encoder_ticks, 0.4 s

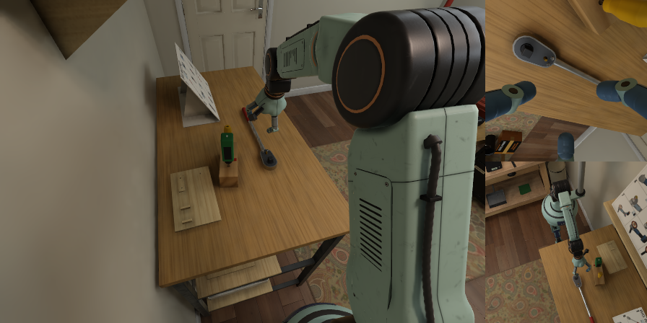R joints 5 24 88 1 41 -9, 612 -50 241, 35 -2 -93, 93 7 35, 65, tips 0 -41 143, 35 20 143, -35 20 143. Torso joints 302. Base. Head -16 48. Camera 46 189 702, 64 -18 -74, -27 -96 0
2104,2319,3055,2064,2514,1941,65,0,-41,143,35,20,143,-35,20,143,302,0,0,2048,1871,2595

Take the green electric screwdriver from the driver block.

2083,2250,3124,2056,2457,2347,65,0,-41,143,36,21,143,-36,20,143,302,0,0,2048,1871,2595
